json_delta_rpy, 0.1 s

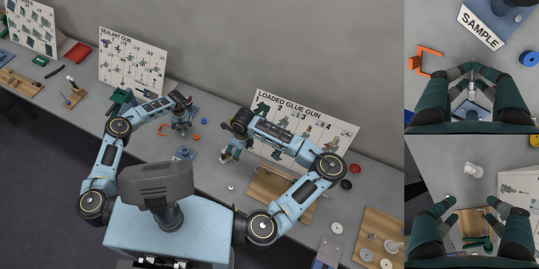R 430 -165 165, 0 0 -100, 87 -50 0, 52, tips 19 -34 131, 19 34 131, -19 34 131, -19 -34 131. L 600 118 34, 5 2 -100, 28 -96 -1, 0, tips 19 7 129, 19 -6 129, -19 -12 131, -19 14 131. Base. Camera -108 -141 1180, 50 11 -86, 14 -99 -5

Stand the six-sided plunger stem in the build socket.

{"right": {"grip": 0.47}, "left": {"position": {"x": -0.5, "y": 0.3, "z": 1.1}}}
